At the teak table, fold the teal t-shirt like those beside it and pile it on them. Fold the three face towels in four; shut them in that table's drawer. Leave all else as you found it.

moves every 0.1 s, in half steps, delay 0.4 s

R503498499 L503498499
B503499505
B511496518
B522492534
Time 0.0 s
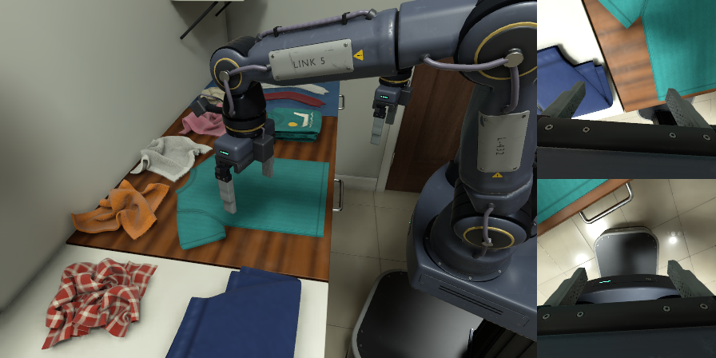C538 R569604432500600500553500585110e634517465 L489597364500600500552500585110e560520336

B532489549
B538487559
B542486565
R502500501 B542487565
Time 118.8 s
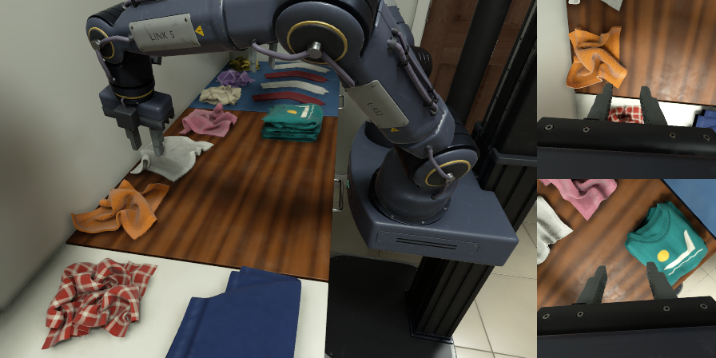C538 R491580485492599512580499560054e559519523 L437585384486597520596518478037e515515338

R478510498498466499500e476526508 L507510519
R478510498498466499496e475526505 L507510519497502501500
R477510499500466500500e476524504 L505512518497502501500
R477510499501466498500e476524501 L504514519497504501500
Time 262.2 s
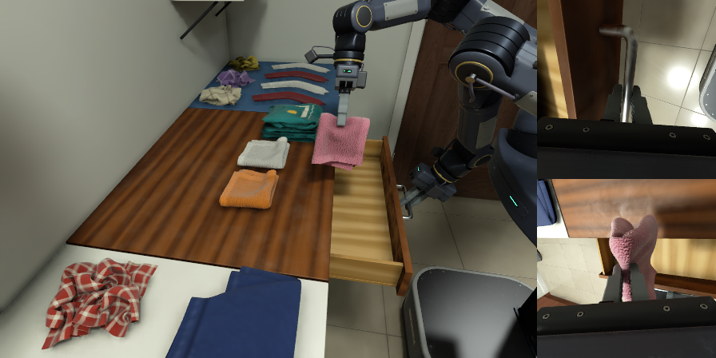C538 R540594423492590458517543589010e613537487 L592660424451587509585550484012e591543389

L537500491499500494500
L524500492
hold
L510500495
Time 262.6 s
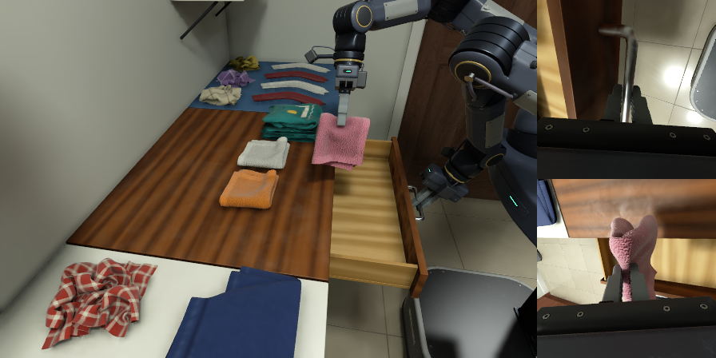C538 R540594423492590458517543589010e613537486 L600660422453588508586548484012e592544392

hold
L510500495499502497515
L507500497
L504498498
L508490495500500496500
L513476494499500494500
L518458495497500493500
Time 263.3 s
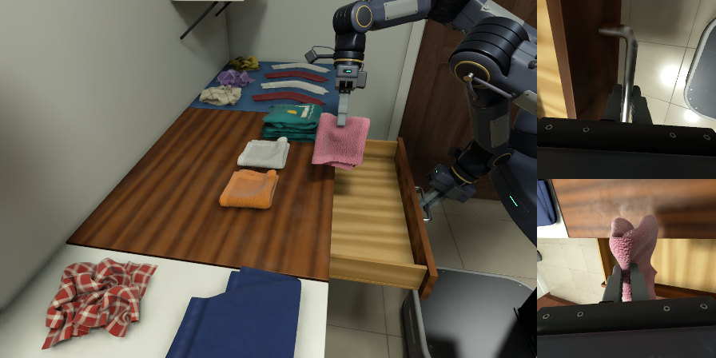C538 R540594423492590458517543589010e613537487 L604660422454589508587546484012e593544393

L519448496498500492500
L516464498
hold
L501500498
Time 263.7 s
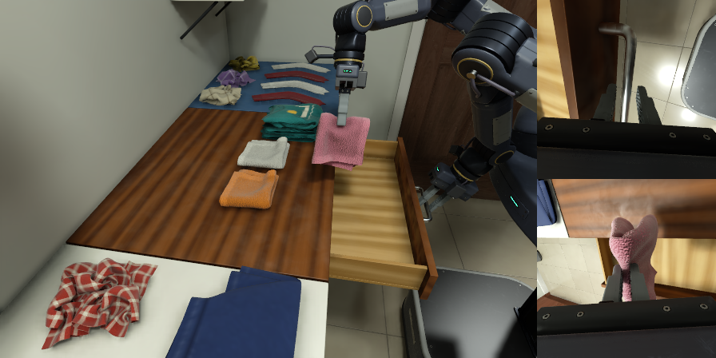C538 R540594423492590458517543589010e613537486 L605658421457590508588544483027e593542391

hold
hold
hold
hold
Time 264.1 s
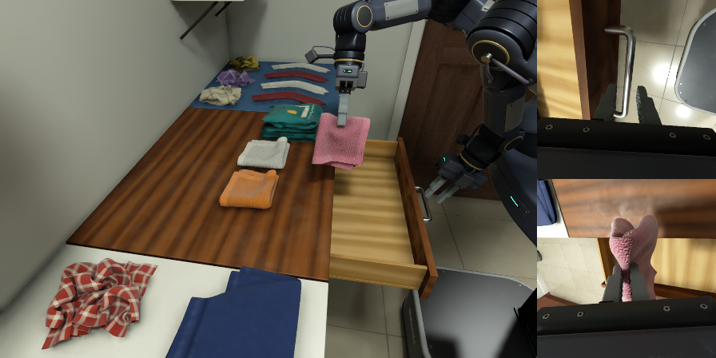C538 R540594423492590458517543589010e613537486 L608651421460591507590541483027e595535388

hold
R509500497 L497482486
R515500495 L490464475499500497500
R516500494 L486458470
R519502493 L484458466499500497500
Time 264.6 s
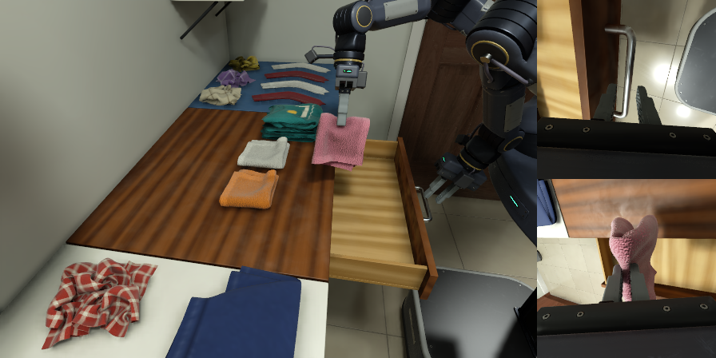C538 R540594423492590458517543589010e613537486 L608651421460591507590541483027e595535388

R520502494 L482456462
R520502494 L478458460499500497500
R520504494 L476462456
R523504494 L472464451501500498503
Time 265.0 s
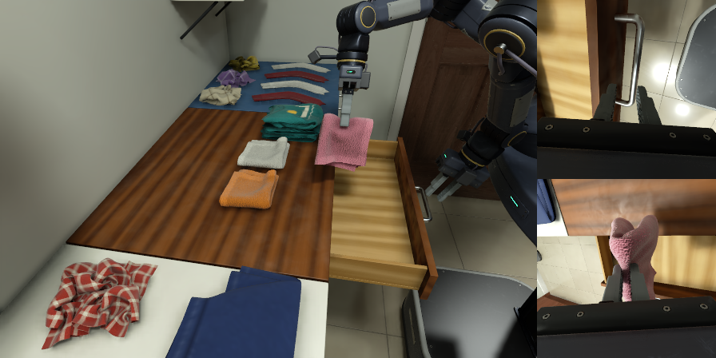C538 R542594422492590458517543589010e614536487 L606645416461592507590539483027e595528380

R523504494 L468466446500500500500
R522506492 L464466441500500500504
R523510491 L460466436
R523510491 L456470436
